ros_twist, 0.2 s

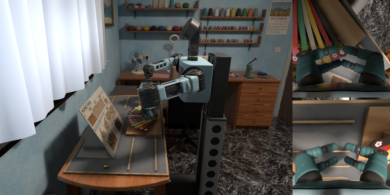R 325 -331 113, 0 0 -100, 0 100 0, 13, tips 19 -15 109, 19 14 109, -19 15 109, -19 -15 109. L 309 94 95, -7 9 -99, -67 73 11, 6, tips 19 10 110, 19 -12 110, -19 -7 108, -19 7 108. Base. Camera 290 1299 662, 3 -95 -32, -100 -3 1

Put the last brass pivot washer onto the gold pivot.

right_twist: {linear: {x: 0.000, y: -0.002, z: -0.001}, angular: {x: 0.00, y: 0.00, z: 0.00}}
right_gripper: {position: 0.013}
right_thumb: {thumb_x: 0.000, thumb_y: 0.000, thumb_z: 0.000}
right_index: {index_x: 0.000, index_y: 0.000, index_z: 0.000}
right_middle: {middle_x: 0.000, middle_y: 0.000, middle_z: 0.000}
right_ring: {ring_x: 0.000, ring_y: 0.000, ring_z: 0.000}
left_twist: {linear: {x: -0.043, y: -0.226, z: 0.008}, angular: {x: 0.05, y: 0.05, z: -0.08}}
left_gripper: {position: 0.000}
left_thumb: {thumb_x: 0.000, thumb_y: 0.000, thumb_z: 0.000}
left_index: {index_x: 0.000, index_y: 0.000, index_z: 0.000}
left_middle: {middle_x: 0.000, middle_y: 0.000, middle_z: 0.000}
left_ring: {ring_x: 0.000, ring_y: 0.000, ring_z: 0.000}
cmd_vel: {linear: {x: 0.000, y: 0.000}, angular: {z: 0.00}}
